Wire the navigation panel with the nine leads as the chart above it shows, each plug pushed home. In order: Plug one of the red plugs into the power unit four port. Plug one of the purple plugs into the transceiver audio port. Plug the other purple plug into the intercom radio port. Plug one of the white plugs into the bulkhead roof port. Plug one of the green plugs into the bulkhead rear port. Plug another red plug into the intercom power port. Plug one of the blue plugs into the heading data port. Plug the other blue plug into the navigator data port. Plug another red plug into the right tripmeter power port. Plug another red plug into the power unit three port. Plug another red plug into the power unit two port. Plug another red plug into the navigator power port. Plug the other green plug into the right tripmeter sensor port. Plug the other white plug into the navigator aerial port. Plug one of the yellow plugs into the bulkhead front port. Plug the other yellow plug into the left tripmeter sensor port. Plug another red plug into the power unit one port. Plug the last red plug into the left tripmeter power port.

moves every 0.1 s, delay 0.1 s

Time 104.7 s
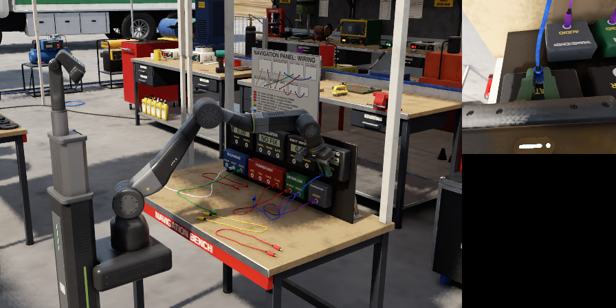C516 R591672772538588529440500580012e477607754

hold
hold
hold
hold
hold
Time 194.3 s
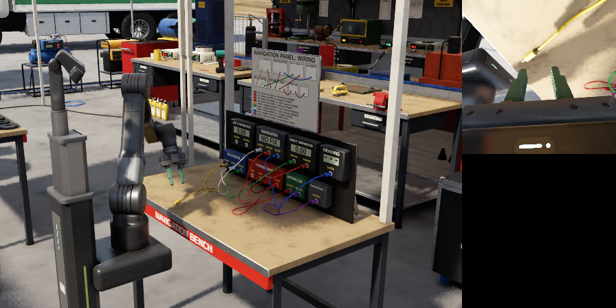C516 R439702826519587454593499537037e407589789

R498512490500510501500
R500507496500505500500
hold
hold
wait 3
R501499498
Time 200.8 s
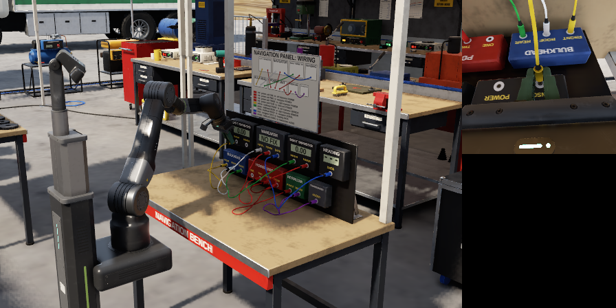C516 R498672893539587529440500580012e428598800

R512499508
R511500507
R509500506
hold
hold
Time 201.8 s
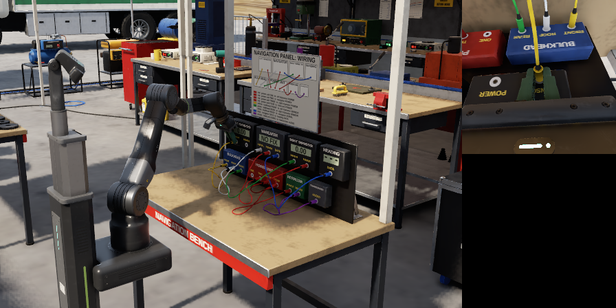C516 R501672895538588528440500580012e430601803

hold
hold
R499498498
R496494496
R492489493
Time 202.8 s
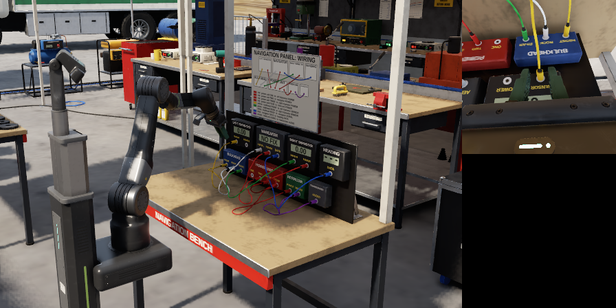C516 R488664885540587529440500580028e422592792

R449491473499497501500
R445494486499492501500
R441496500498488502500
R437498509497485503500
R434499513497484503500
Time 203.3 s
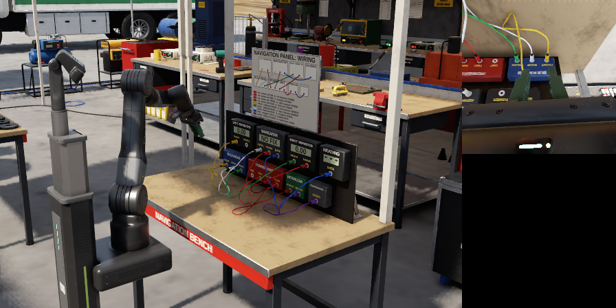C516 R459660878534588533430500572028e410583776

R433500512497483503500
R432500508497482502500
R432499505498482502500
R432499502497482503500
R432499498497481503500
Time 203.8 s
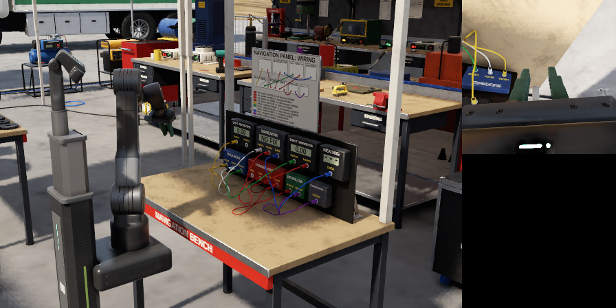C516 R423660882520591537411501546028e402582773

R432500495497481502500
R433499491497482501500
R433499488496482501500
R434499484496481501500
R435499481496481502500
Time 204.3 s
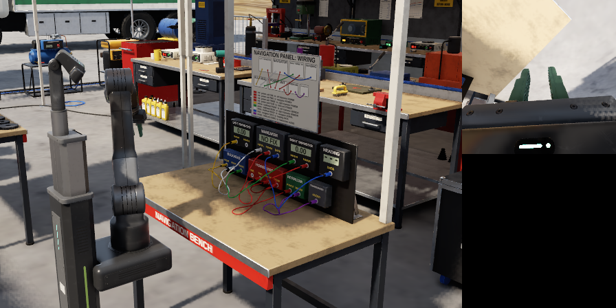C516 R387660878506594535401501514028e395581770

R436500477496481501500
R437500474496481501500
R439500471496481500500
R441499468496480500500
R444499466496481500500
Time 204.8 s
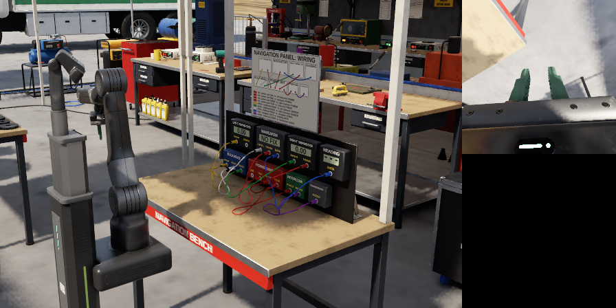C516 R353660865495596528402501479028e389581765

R450499467497483500500
R463499474497487500500
R477499482498491500500
R489500491
hold
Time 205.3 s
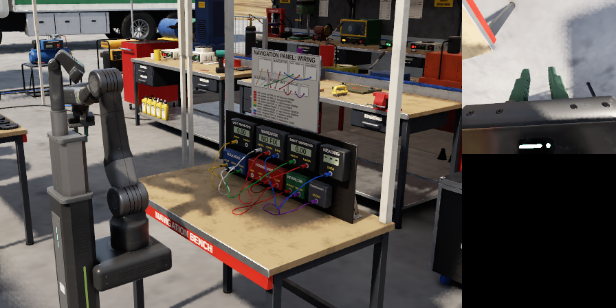C516 R333660851490597522410501457028e385580761

R500499500
hold
R501499500500499500500
B500504500
B499511500
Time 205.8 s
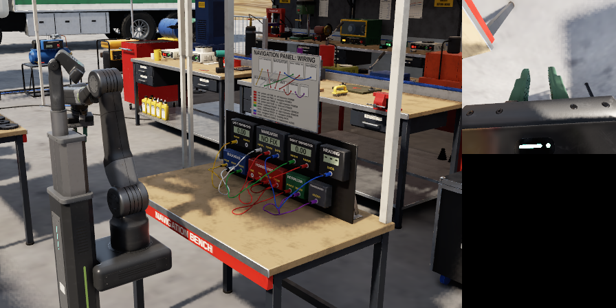C516 R332660851490597522410501456028e385581761

B498519500
B497526500
B497534500
B497541500
B496547500
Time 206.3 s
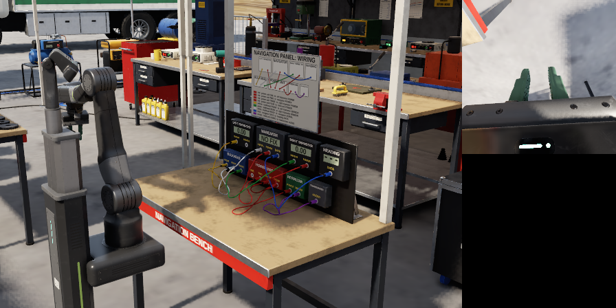C516 R324660861490597522410501456028e377581770

B495552500
B495557500
B494562500
R501500500 B494566499
B494569499
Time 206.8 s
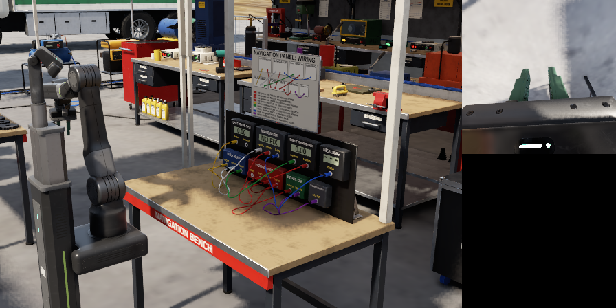C516 R303660884490597522410501456028e358581791

B494570500
B493571500
B493572500
B494572500
B494570500
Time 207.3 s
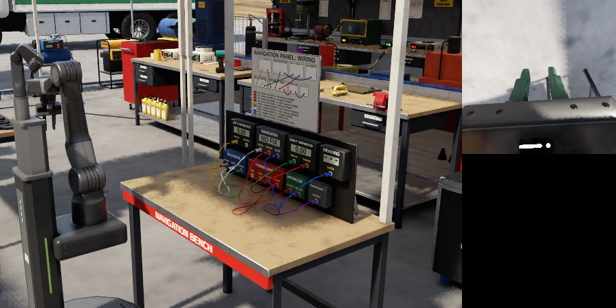C516 R278660913490597522410501456028e332581820

B494568500
B494565500
B494561500
B495556499
B496550499
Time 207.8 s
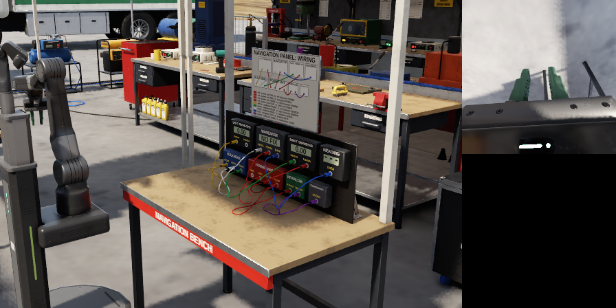C516 R254660939490597522410501456028e309580847

B496544500
B496538500
B497532500
B498525500
B499517500
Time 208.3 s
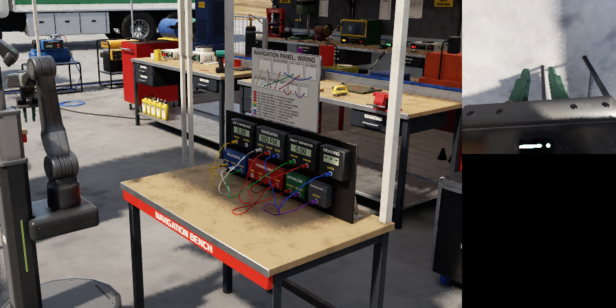C516 R240660955490597522410501456028e294580864

B499509500
B500503499
B500503494
B500507487
B500512480
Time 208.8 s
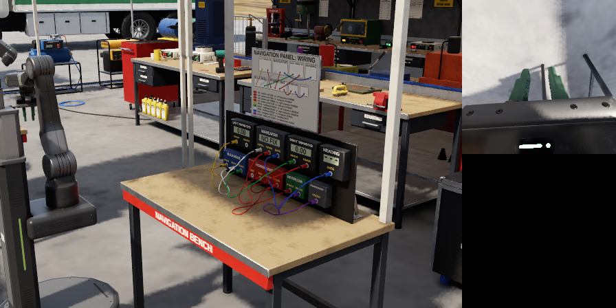C516 R240660959490597522410501457028e290580868

B500516474
B501520467
B501523460
B501527454
B501530449
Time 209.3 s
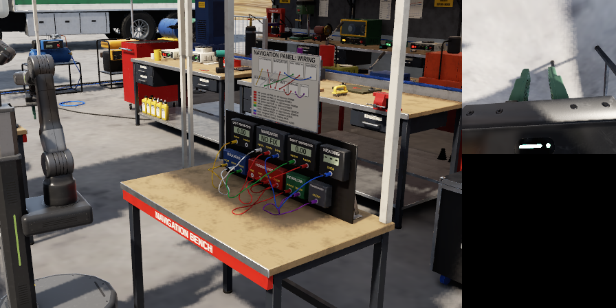C516 R249660974493597523405501468028e289581876

B502533444
B502536439
B502539434
B503542429
B503544426
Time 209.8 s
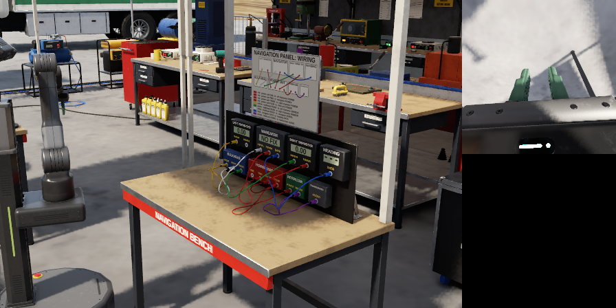C516 R271660997498597524400501490028e288581893

B503546423
B504547420
B504548417
B504549416
B504550415
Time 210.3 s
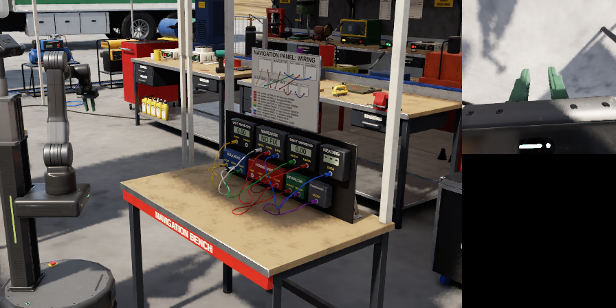C516 R308660999506597524402501520028e293581915

B504550415
B504550415
B504550416
B504549417
B503548418
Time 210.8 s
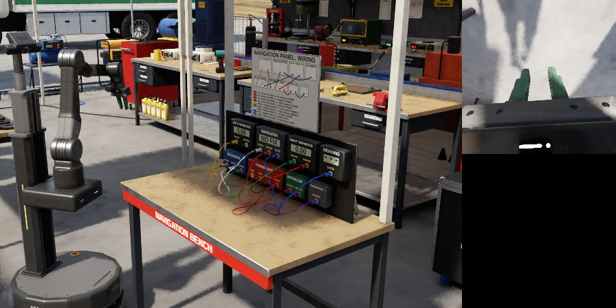C516 R352660999513597521413501550028e305581936

B503546420
B503545423
B503543427
B503541431
B503538435
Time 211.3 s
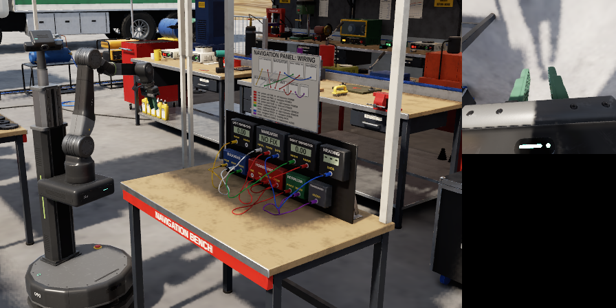C516 R394660999518597516431501572028e322580952

B502535440
B501532445
B501529450
B501526456
B501523462
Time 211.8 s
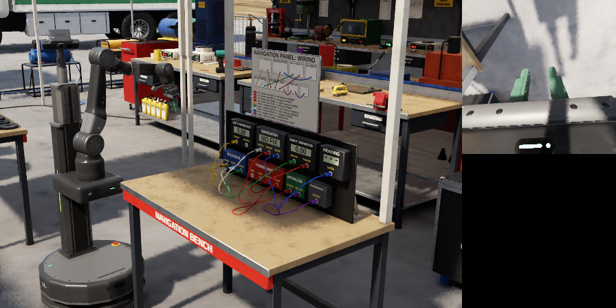C516 R423660999521597512448501585028e336580959

B501519469
B500515475
B500510482
B500506489
B500503495
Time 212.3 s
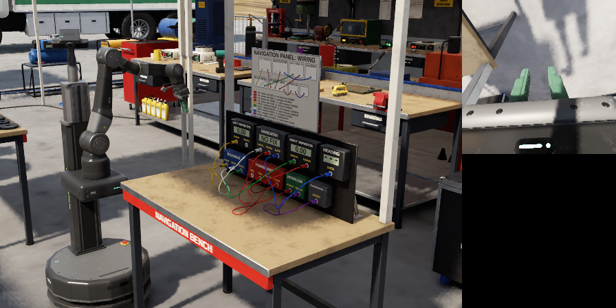C516 R435660999522597510456501590028e345580962

B500506499
B500515501
B500526501
B500536500
B500545500
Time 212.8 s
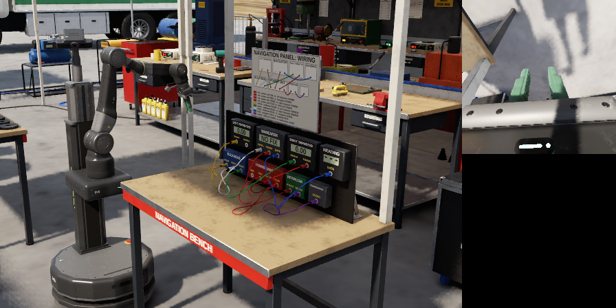C516 R442660999522597510457501590028e350581966

B500553501
B500559501
B500564501
B500567501
B500568501
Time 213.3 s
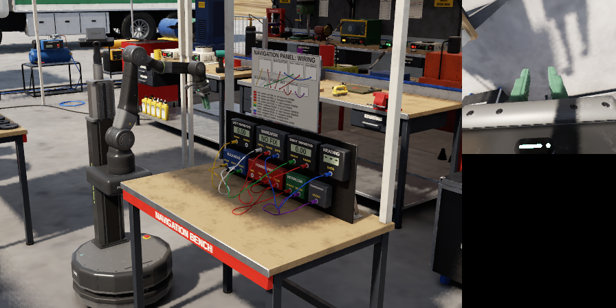C516 R467660999522597510456501590028e374581983

B500567501
B500564501
B500560500
B500554500
B500547501
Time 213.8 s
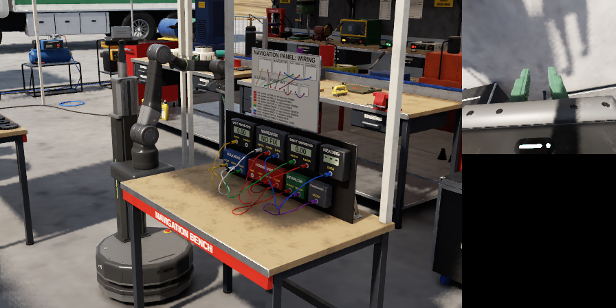C516 R495660999522597510456501590028e402580999

B500538501
B500528500
B500518500
hold
hold
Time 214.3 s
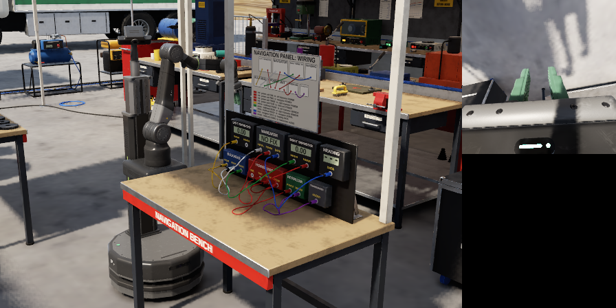C516 R508660999522597510456501590028e417580999

hold
hold
hold
hold
hold
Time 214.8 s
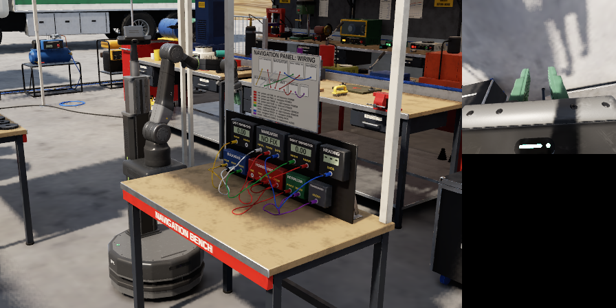C516 R508660999522597510456501590028e417581999

R501495496501506499500
R502490493501513497500
R504482488501523495500
R505475484502532493500
R506471481501537491500
R505469479500540490500
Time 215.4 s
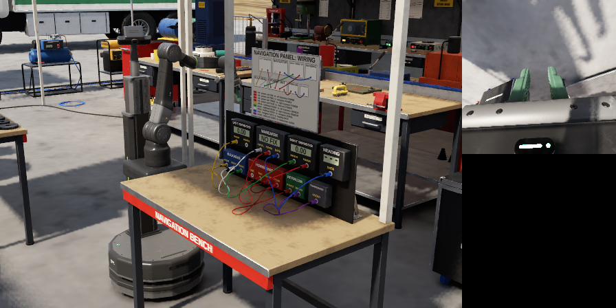C516 R509653999531595503487501599028e414580999

R505469478498541491500
R504469477497540491500
R503470477495540491500
R502469477494541492500
R500470478494539494500
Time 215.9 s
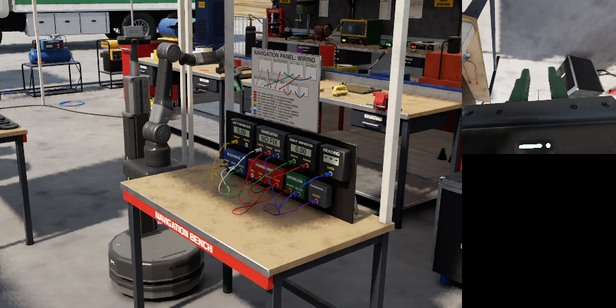C516 R512636999538588472558501582028e415580999

R499473479494536495500
R499479484494528496500
R499487489496518498500
R499493494498509500500
R499497497
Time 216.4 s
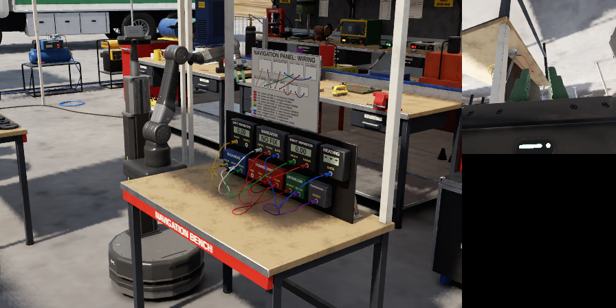C516 R512624999522581446593500537028e424584999

hold
hold
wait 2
R500500497
hold
R500500498
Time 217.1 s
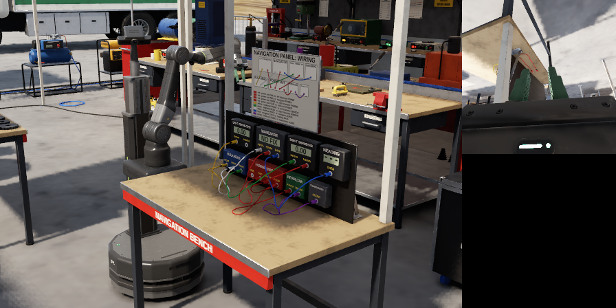C516 R512624999520581445594500535028e425584999

hold
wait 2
B500506500
B500517500
B500529500
B499540500
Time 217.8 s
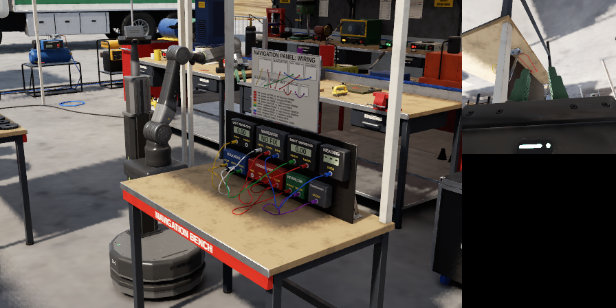C516 R514623999521581445594500535028e427584999

B499550500
B500557500
B500562500
B499565500
B499566500
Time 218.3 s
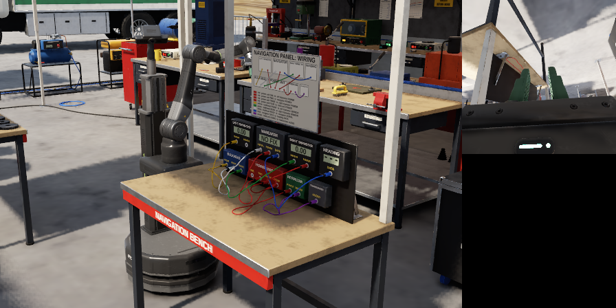C516 R536624999520581445594500535028e449584999

B499564500
B500560500
B500553500
B500545500
B499535500
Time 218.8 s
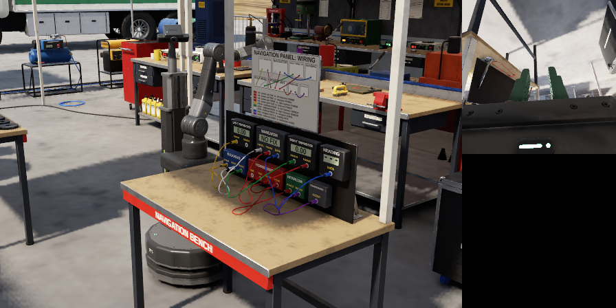C516 R563624999520581445594500535028e475584999

B499524500
B500512500
B500505496
B500507487
B500515474
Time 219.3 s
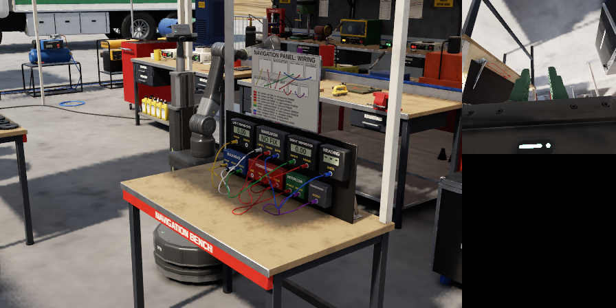C516 R572624999520581445594500535028e484584999

B501523461
B502530449
B502535440
B502539433
B503542428
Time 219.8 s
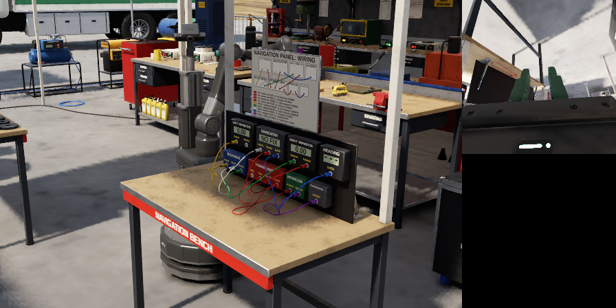C516 R586624999511581442598500520028e497584999

B503544424
B503544423
B503543424
B503541428
B503538434
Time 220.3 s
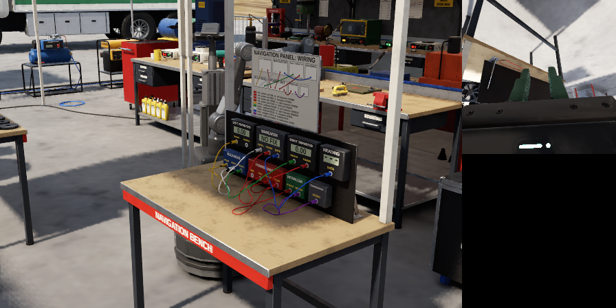C516 R607624999495581442600500492028e520584999

B502534442
B501528451
B501522462
B500515475
B500507488
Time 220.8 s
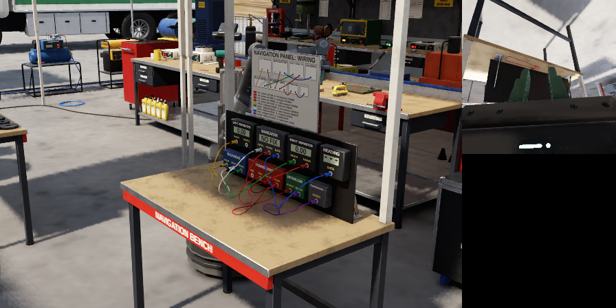C516 R616624999483581444596500471028e535584999

hold
hold
hold
hold
hold
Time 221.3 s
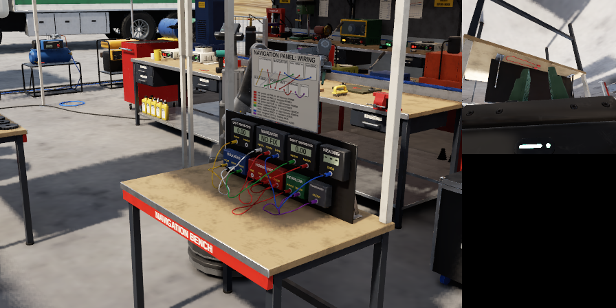C516 R617624999482581444595500469028e537584999

hold
R500504491500499500500
R502509480501497500500
R504517464501495500500
R504523451501494499500
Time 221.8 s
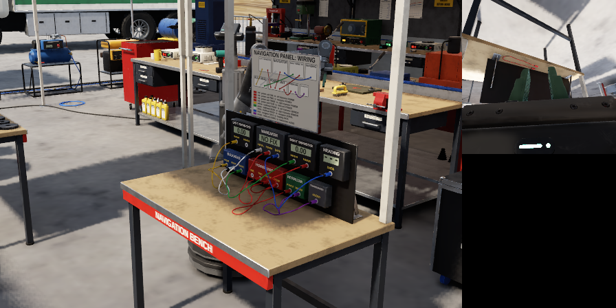C516 R618626999484581444596501472028e537584999

R503527443501493499500
R501528440501492499500
R499528439501492500500
R496527439501492499500
R492527440501492499500
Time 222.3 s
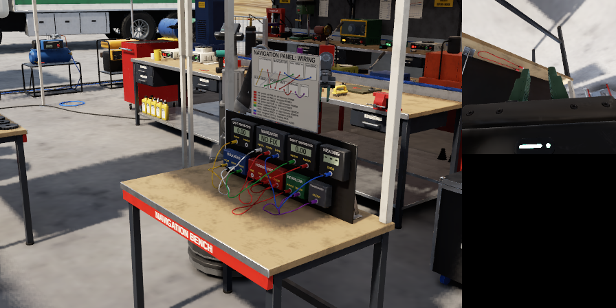C516 R619641981491583445599501485028e539585999

R488526440501492499500
R486526440501493500500
R484526441501493500500
R481526442501493499500
R478525443501493499500
